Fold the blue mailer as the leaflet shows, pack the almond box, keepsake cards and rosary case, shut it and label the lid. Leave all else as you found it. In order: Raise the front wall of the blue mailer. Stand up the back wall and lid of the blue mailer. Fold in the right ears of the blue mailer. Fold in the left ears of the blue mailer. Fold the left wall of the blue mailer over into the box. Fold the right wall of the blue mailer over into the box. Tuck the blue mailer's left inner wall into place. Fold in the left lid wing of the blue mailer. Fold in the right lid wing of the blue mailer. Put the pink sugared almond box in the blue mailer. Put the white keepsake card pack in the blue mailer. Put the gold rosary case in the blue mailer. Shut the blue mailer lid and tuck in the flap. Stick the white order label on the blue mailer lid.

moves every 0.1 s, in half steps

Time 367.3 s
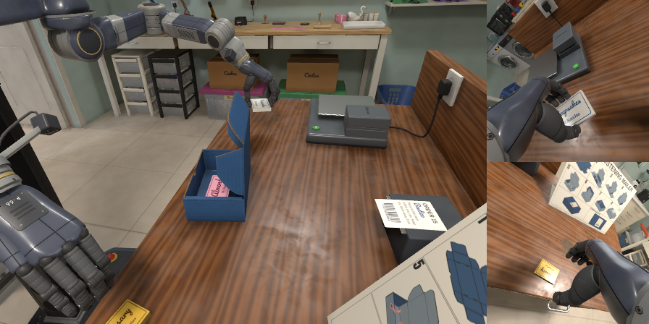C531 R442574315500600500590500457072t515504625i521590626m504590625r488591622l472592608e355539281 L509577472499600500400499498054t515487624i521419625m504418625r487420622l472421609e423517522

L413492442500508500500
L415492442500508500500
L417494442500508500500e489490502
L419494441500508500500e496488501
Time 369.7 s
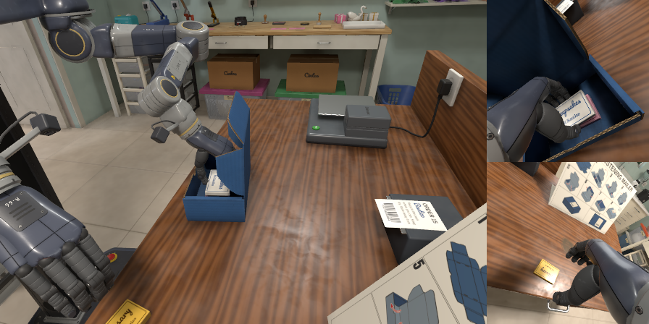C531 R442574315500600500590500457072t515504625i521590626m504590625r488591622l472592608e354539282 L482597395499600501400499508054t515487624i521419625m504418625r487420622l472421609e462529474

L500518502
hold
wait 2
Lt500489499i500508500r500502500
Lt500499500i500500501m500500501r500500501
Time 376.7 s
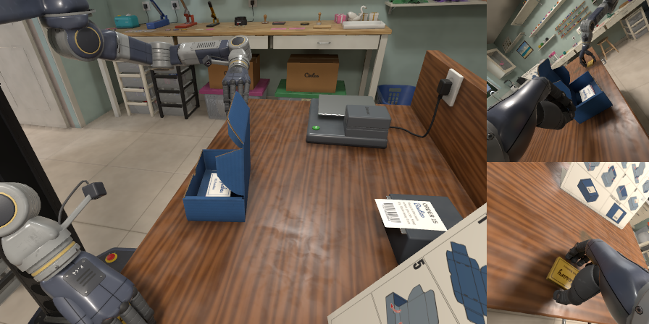C531 R450603314500600500591500458065t515507625i521587626m504588625r488587621l473584609e358548283 L489573444496588453507547588000t515457623i521449625m504451625r487449622l472410609e425547516

Rt500504500i500496500m500495500r500495500l500495500 Lt501498500i499503499m499500500
Rt500504500i500495500m500495500r500495500l500495500
Rt500504500i500495500m500495500r500495500l500495500
Rt500504500i500495500m500495500r500495500l500495500 Lt501497498i501500499m501500500
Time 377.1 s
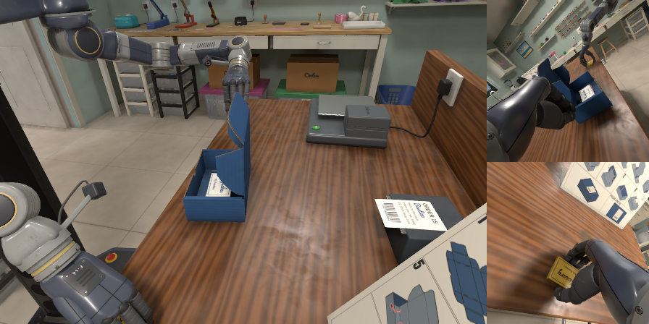C531 R450603314500600500591500458055t515512625i521581626m504583625r488581621l473578609e358548283 L488573444496588453507547588000t514460625i521451625m503451625r487449622l472410609e425547516

Rt500504500i500495500m500495500r500495500l500495500
Rt500504500i500495500m500495500r500495500l500495500
Rt500504500i500495500r500495500l500495500 Lt501495499
Rt500499500i499500500m500496501r499500500l500495500
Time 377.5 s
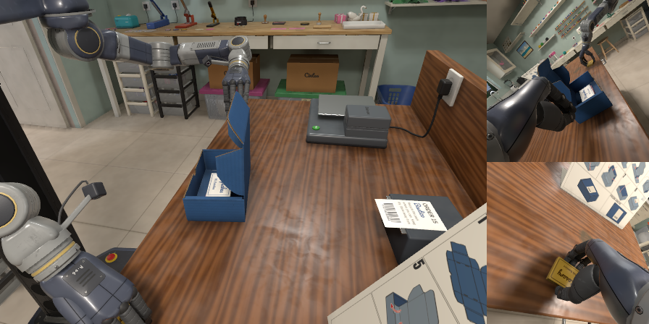C531 R450603314500600500591500458048t515514625i521577626m504577625r488575622l473572609e358548283 L488573444496588453507547588000t514461624i521452625m504451625r487449622l472410609e425547516

Rm500496501r500501500l500495500 Lt501496499
Ri500501500m500495500l500495500
Rm500494500l500495500
Rt500509499i500495499m500498499r500499500l500505500
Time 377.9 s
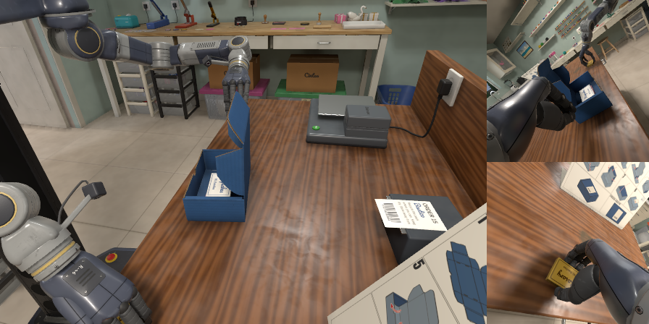C531 R450603314500600500591500458049t515512625i521577626m504574626r488576622l472565609e358548283 L488573444496588453507547588000t514461624i521452625m504451625r487449622l472410609e425547516

Rt501518498i500491499m500498499r500498500 Li500499500
Rt501524496i500489498m500496498r500497500
Rt501521496m500494498 Lt500496498
Rt501522496i500488498m500492498r500497499l500499500
Rt501521496
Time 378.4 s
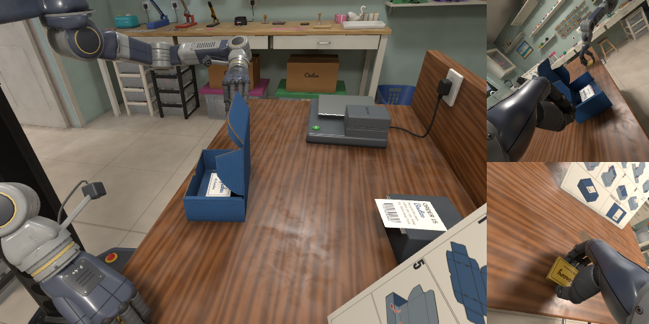C531 R450603314500600500591500458045t516516624i521576625m504575625r487575622l472572609e358548283 L488573444496588453507547588000t514461624i521452625m504451625r487449622l472410609e425547516

hold
hold
Li500498500
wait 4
R498498500
R498484500
R498466500
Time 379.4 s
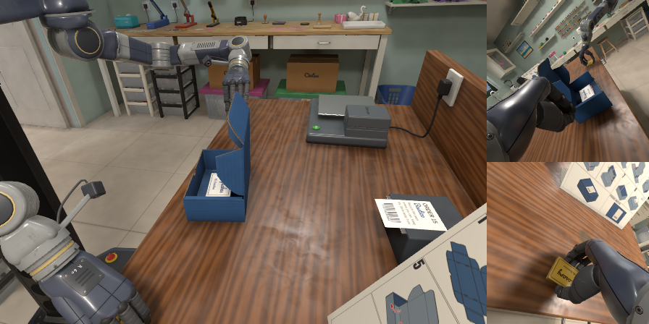C531 R450601314500600500591500458045t516516624i521576625m504575625r487574621l472571609e358548283 L488573444496588453507547588000t514461624i521452625m504451625r487449622l472410609e425547516

R498454500 Lt501497499i501498500
R500446502
R498438502t499521496
R498434500e515462484
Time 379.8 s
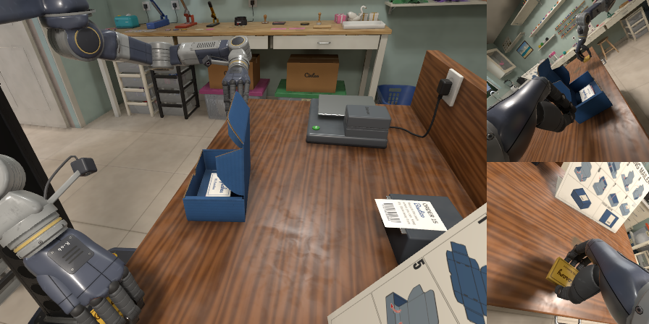C531 R450590314500600500591500458044t516516624i521575625m504575625r487574621l472571609e360543281 L488573444496588453507547588000t514461624i522452625m504451625r487449622l472410609e425547516

R498430500e517458485 Li500498500
R498434502e517462487 Lt500496499
R498460502
hold
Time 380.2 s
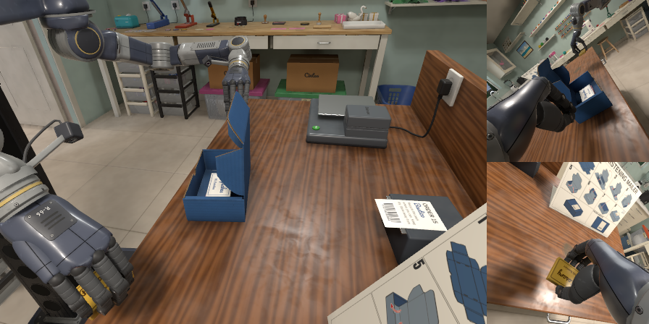C531 R450577314500600500591500458044t515515624i521575625m504575625r487575621l472571609e362535278 L488573444496588453507547588000t514461624i521452625m504451625r487449622l472410609e425547516

R500498500
hold
R499500506
R503498541500492500500
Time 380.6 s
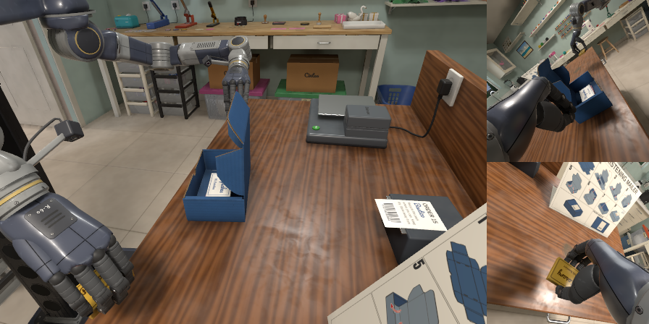C531 R450577315500600500591500458044t515515624i521575625m504575625r487575621l472571609e363535278 L488573444496588453507547588000t514461624i521452625m504451625r487449622l472410609e425547516

R508498579500484500500
R512498594500482500500e605500490
R511496596500482500500e618496499
R509496597500482500500e626500510
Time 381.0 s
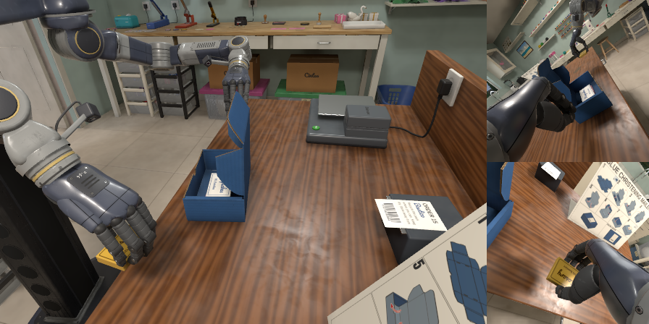C531 R453576334499600500595500470044t515515624i521575625m504575625r487575621l472571609e385535276 L489573444496588454507547588000t514461624i521452625m504451625r487449622l472410609e425547516

R509496595500482500500e628502523
R509498595500482500500e627502537
R511498596500482500500e623502549
R513498596502484498500e613502559
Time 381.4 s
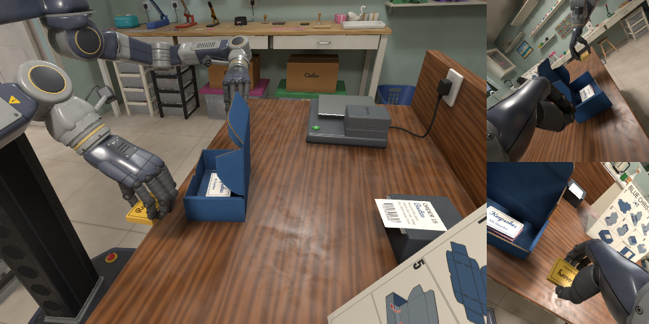C531 R456576355499600499599500484044t515515624i521575625m504575625r487575621l472571609e413536283 L488573444496588454507547588000t514461624i521452625m504451625r487449622l472410609e425547516

R516498594502486498500e605502572
R518500593500490500500e599502581
R522504591500494500500e588502587
R526506592e577500593
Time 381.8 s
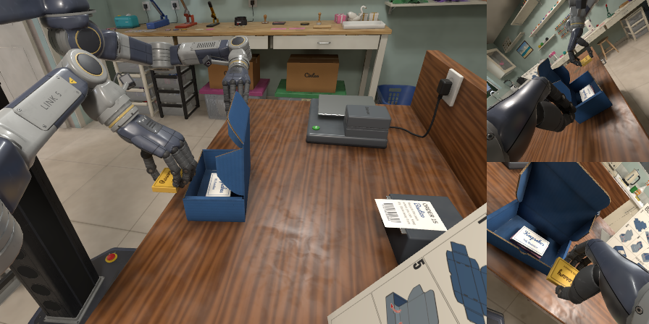C531 R461576376500600500600500491044t515515624i521575625m504575625r487575621l472571609e436536301 L489573444496588453507547588000t514461624i521452625m504451625r487449622l472410609e425547516

R529506588e563500591
R535508579e546500581
R541512566
R547520545
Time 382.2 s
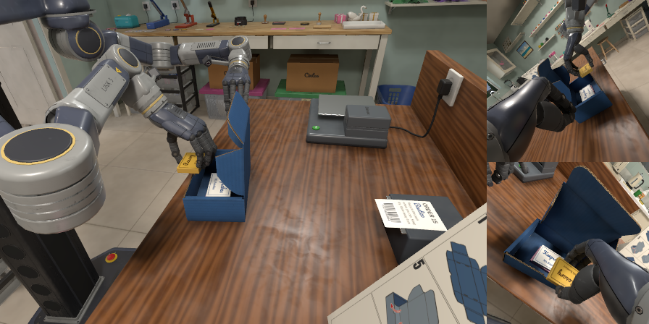C531 R470579394500600499600500491044t515515624i521575625m504575625r487575621l472571609e448536318 L489573444496588453507547588000t514461624i521452625m504451625r487449622l472410609e425547516

R550530525
R547540510
R536546500e496512499
R523546496
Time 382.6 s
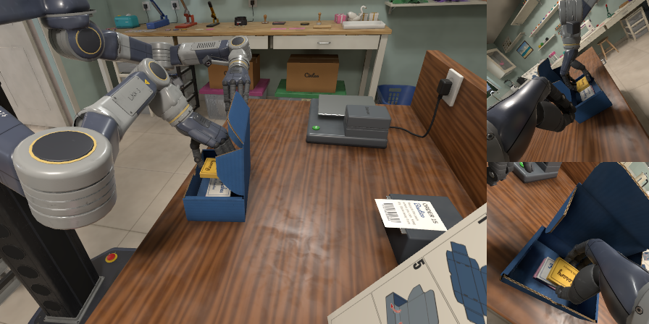C531 R480587398500600500600500492044t515515624i521575625m504575625r487575621l472571609e448539321 L489573444496588453507547588000t514461624i521452625m504451625r487449622l472410609e425547516

R511542494
R503536496
R498528498
R496518497
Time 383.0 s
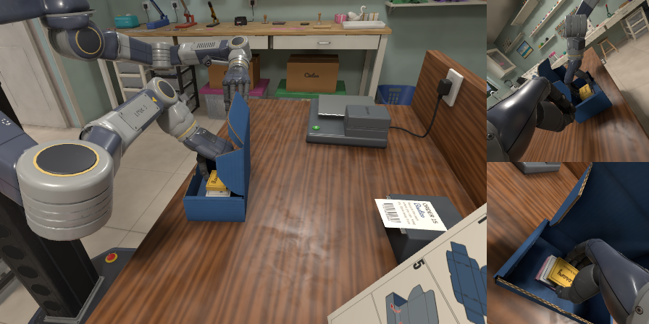C531 R482596397500600500600500492044t515515624i521575625m504575625r487575621l472571609e447543321 L488573444496588453507547588000t514461624i521452625m504451625r487449622l472410609e425547516

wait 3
Rt500511499i500494499m500497500r500499500
Rt500501500i500500501m500500501r500500501
Rt500499500i500502500m500502500r500502500l500502500
Rt500498500i500503500m500503500r500503500l500503500
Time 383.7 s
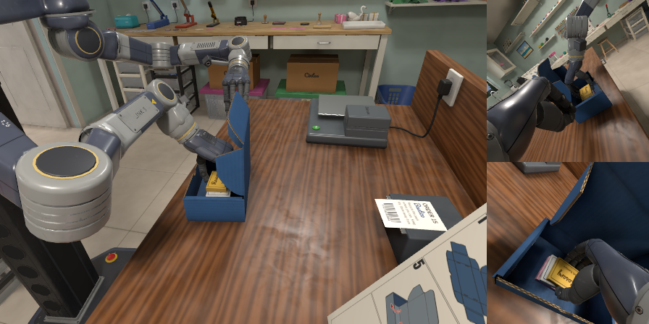C531 R482596397501600500600499492048t515513624i521577626m504575625r487576622l472572609e447543321 L488573444496588453507547588000t514461624i521452625m504451625r487449622l472410609e425547516

Rt500497500i500504500m500505500r500504499l500505500
Rt500495500i500506500m500509501r500508500l500511500
Ri500505500m500510501l500512500
Rt500499500m500510501
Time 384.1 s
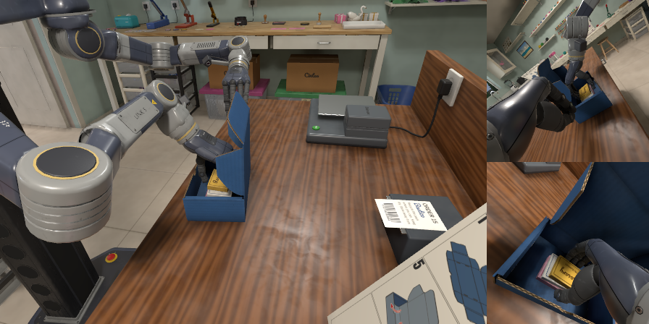C531 R482597397500600500600500492060t515508625i521583626m504584625r487584621l472584609e447544321 L488573444496588453507547588000t514461624i521452625m504451625r487449622l472410609e425547516

Rm500506501l500504500
Rm499500500
R498498500t500501500m500497500
hold
hold
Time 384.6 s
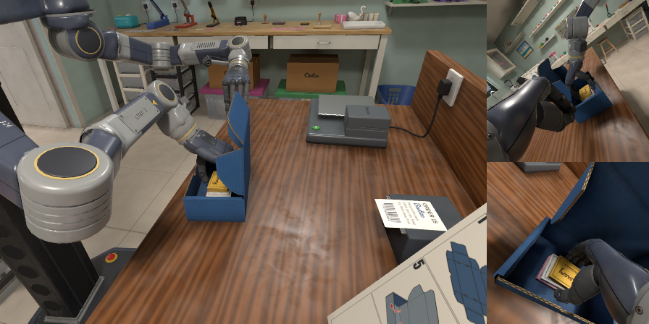C531 R482597397500600500600500492059t515510624i521583626m504584625r487584621l472587609e447544321 L488573444496588453507547588000t514461624i521452625m504451625r487449622l472410609e425547516

hold
R498488498
R496468497
R494452499e508474499
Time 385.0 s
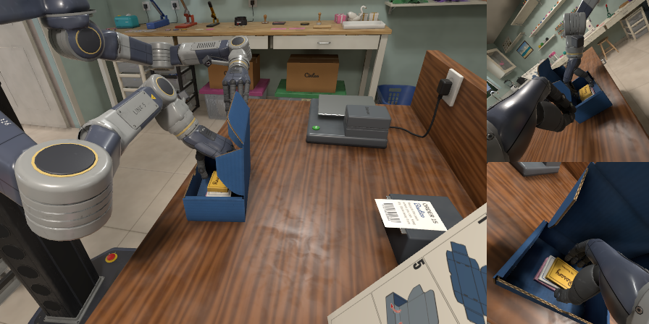C531 R482592397500600500600500492059t515510624i521583626m504584625r487584621l472587609e447543321 L489573444496588453507547588000t514461624i521452625m504451625r487449622l472410609e425547516

R488444498e510466502
R478442498
R464444496
R453448492
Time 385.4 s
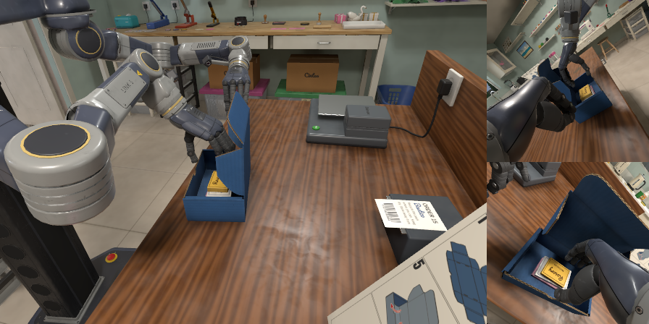C531 R476580397500600500600500492059t515510624i521583626m504584625r487584621l472587609e449536321 L488573444496588453507547588000t514461624i521452625m504451625r487449622l472410609e425547516

R447452488
R448450487e504476501
R454444484e505450493
R470454484e502446488
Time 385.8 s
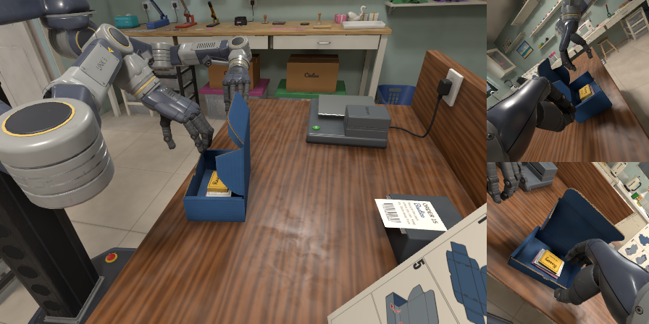C531 R466568394501600500600499492059t515510624i521583626m504584625r487584621l472587609e449530320 L488573444496588453507547588000t514461624i521452625m504451625r487449622l472410609e425547516

R485478491
hold
hold
Lt501496499
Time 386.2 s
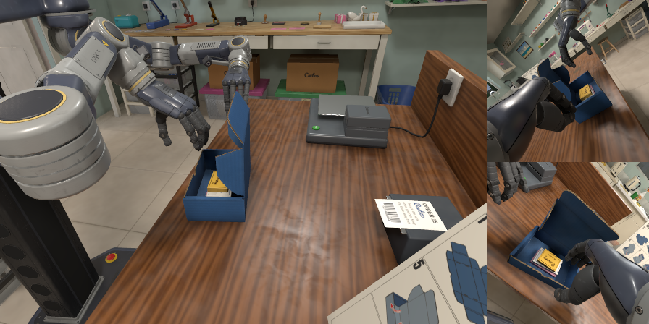C531 R465567394500600500600500492059t515510624i521583626m504584625r487584621l472587609e449526319 L489573444496588453507547588000t514461624i521452625m504451625r487449622l472410609e425547516

B496500501
R498498498 Li500499500 B483500502
B469501503
B462501504
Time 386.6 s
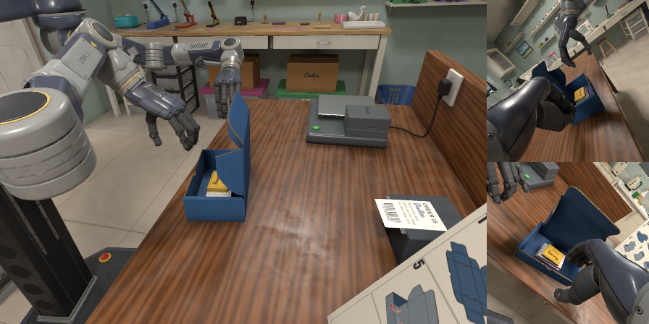C531 R456567395500600500600500492059t515510624i521583626m504584625r487584621l472587609e443526320 L479573446496588453507547588000t514461624i521452625m504451625r487449622l472410609e417547517

B466500504
B479500502
hold
hold
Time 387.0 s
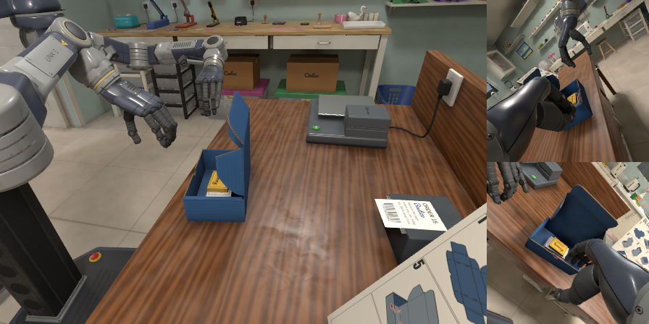C531 R448567396500600500600500493059t515510624i521583626m504584625r487584621l472587609e433526322 L471573447497588453506547588000t514461624i521452625m504451625r487449622l472410609e406547518

Li500498500
hold
hold
hold
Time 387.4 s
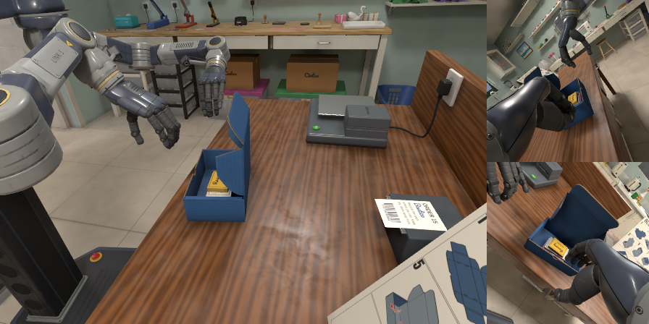C531 R448567396500600500600500493059t515510624i521583626m504584625r487584621l472587609e434526322 L471573447497588453506547588000t514461624i521452625m504451625r487449622l472410609e407547518

Lt500497499
hold
Li501498500
hold
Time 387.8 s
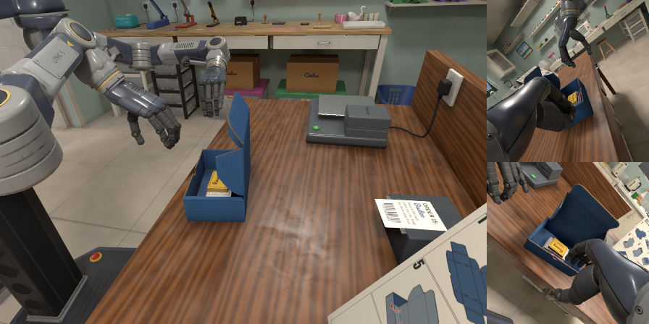C531 R449567396500600500600500493059t515510624i521583626m504584625r487584621l472587609e434526322 L471573447497588453506547588000t514461624i521452625m504451625r487449622l472410609e407547518

R509482494499500494500t500505500i500495500m500495500r500495500l500496500e499472494 L516500489
R535454484499500484500e493440481 L552506469i500498500e556494469
R556434480500502478500i500496500m500495500r500495500l500496500e488442474 L570514452500502500500e574488452
R561430478500502476500t500504500i500495500m500495500r500495500l500496500e488456477 L561520442i500498500e570494448
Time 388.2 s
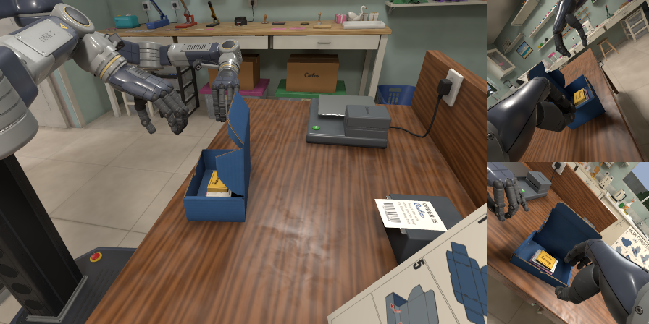C531 R458556393513599499599487492049t515514624i521578626m504578625r487579621l472582610e432517319 L483575439496588453507547588000t514461624i521452625m504451625r487449622l472410609e416546512

R559436486500500478500t500504500i500494500m500495500r500495500l500496500e490468486 L542526434e553508453
R560438496500500480500t500504500i500494500m500495500r500495500l500496500e494472497 L523530427500500498500e538512458
R561444509499502484500t500504500i500494500m500495500r500495500l500496500e502476511 L509526441e524512470
R563452523498500487500t500504500i500494500m500495500r500495500l500496500e508480522 L501512472
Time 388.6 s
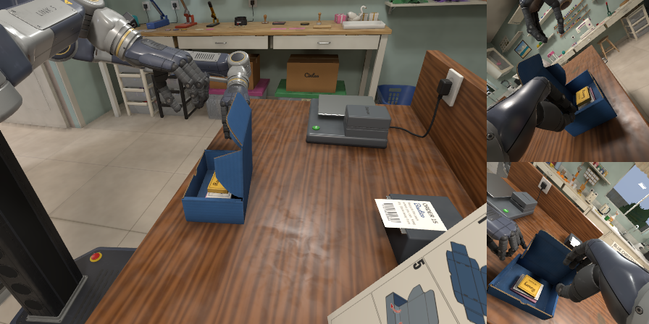C531 R473543393526597498596474492036t515519625i521570626m504572625r487572621l472576610e431510318 L488581426496588453507547588000t514461624i521452625m504451625r487449622l472410609e425548503

R567456534500500490500t500504500i500493500m500495500r500495500l500496500e512482535
R568458541501500492500t500505500i500493500m500495500r500495500l500496500e515484543
R551470532501500494500t500505500i500493500m500495500r500495500l500495500 Lt501496499
R522486512t500505500i500493500m500495500r500495500l500495500
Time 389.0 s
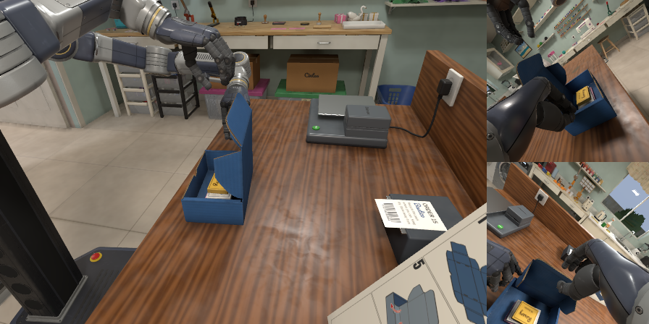C531 R486536400530595498595470492023t515525625i521562626m504565625r487565622l472570610e434506326 L488581426496588453507547588000t514461624i521452625m504451625r487449622l472410609e425548503

R502496500t500505500i500493500m500495500r500495500l500495500
Rt500505500i500493500m500495500r500495500l500494500 L496498497
Rt500505500i500493500m500495500r500495500l500494500
Rt500505500i500494499m500495500r500495500l501494500
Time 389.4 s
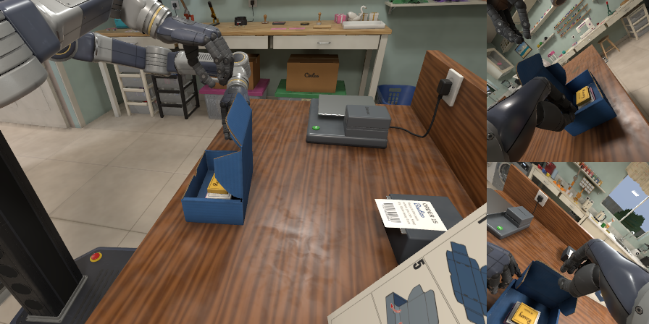C531 R486536400531595498595469492010t515531625i521553626m504559626r487559622l472563610e434506326 L488581426496588453507547588000t514461624i521452625m504451625r487449622l472410609e425548503

Rt500505500m500495500r500495500l501494500
R496500497t500506500m500494500r500495500l500494500
Rt500506500m500494500r500495500l500494500
Rt500506499r500496500l500495500 Lt501497499
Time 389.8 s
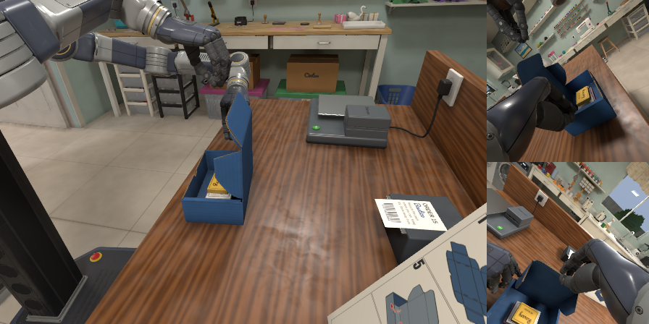C531 R486536400531595498595469492000t515538625i521550625m504552626r487553622l472555610e434506326 L488581426496588453507547588000t514461624i521452625m504451625r487449622l472410609e425548503

Rt500506499
Rt500505498i500498499m500499499
R498502498t501514495i499492497m500496498 L498500498
R510512492500502500500t502516494i499490497m500495498 L500508488500502500500
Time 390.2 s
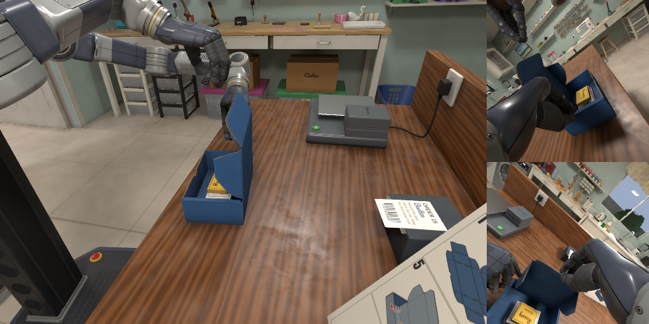C531 R486536400531595498595469492000t515542623i521551625m504549625r487551622l472553610e434507326 L488582426496588453508547588000t514461624i521452625m504451625r487449622l472410609e425548503

R519524487500504502500t501506498i499495498m500498499 L504516478500506500500
R521528485500504502500t501501500i499497499m500501500 L504520476
R518526489500504500500t501502500 L503522482500504500500
R514522492t501504499i500499500m501500500 L500522490
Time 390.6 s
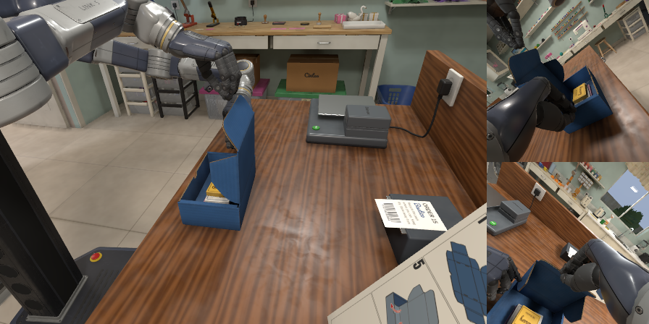C531 R491543397529595496595470489000t514540625i521549625m504550625r487551622l472553610e435510325 L489586422494588453511547587000t514461624i521452625m504451625r487449622l472410609e428550498

R509522497m500499500 L499520494
R502528498500500488500e499510494 L499520496
R494536499498500477500i500499499 L498518498
R484540499498500475500 L498510500
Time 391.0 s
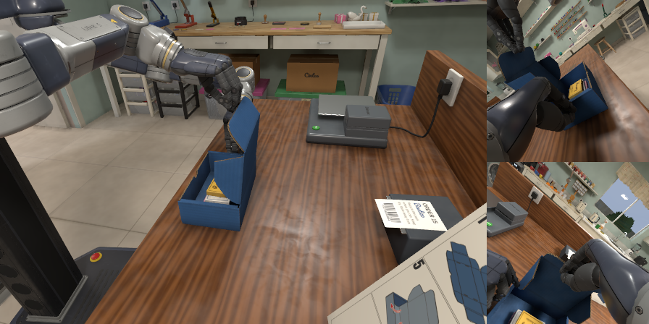C531 R492549397540592495591460489000t514541624i521551626m504549625r487551622l472553610e435513324 L489591421494588453511547588000t514461624i521452625m504451625r487449622l472410609e428552497

R478542500498500477500 L498502500
R480546500498502475500
R486548501499502473500e506528511
R494548501497500471500e507526516
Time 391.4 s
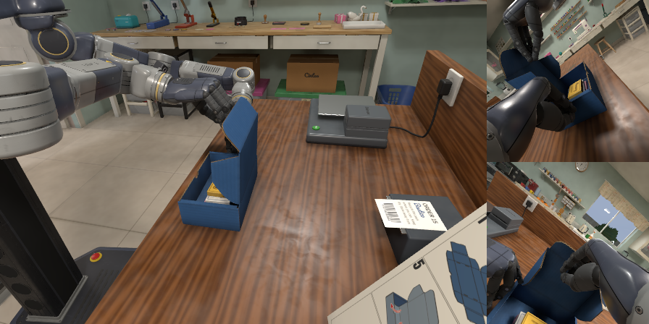C531 R489559397557582493581442490000t514541624i521551625m504549625r487551622l472553610e436519326 L489591421494588453511547588000t514461624i521452625m504451625r487449622l472410609e428552497

R502544498497500471500 Le504494499
R502526498497500483500t501504499i499497499
R498506498499500494500
L496500497
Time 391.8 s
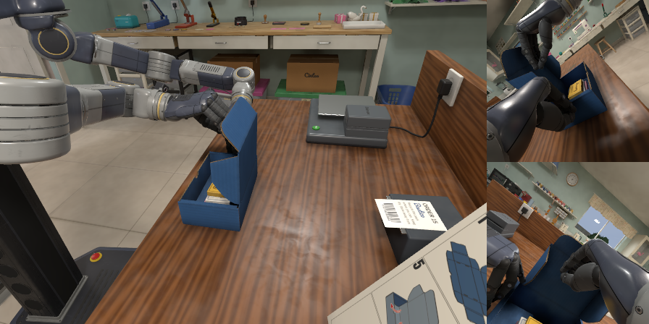C531 R490564397566575492574433491000t514541624i521551625m504549625r487551622l472553610e436523328 L489591421495588453511547588000t514461624i521452625m504451625r487449622l472410609e428551497

hold
hold
hold
hold
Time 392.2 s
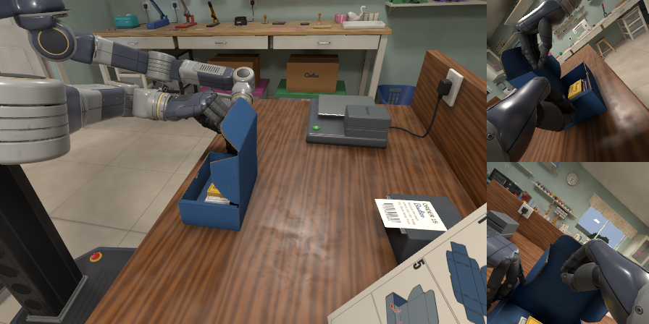C531 R490564397566575492574434491000t514541624i521551625m504549625r487551622l472553610e436523328 L489591421494588453511547588000t514461624i521452625m504451625r487449622l472410609e428551497

L496498497
hold
hold
Rt501503499
hold
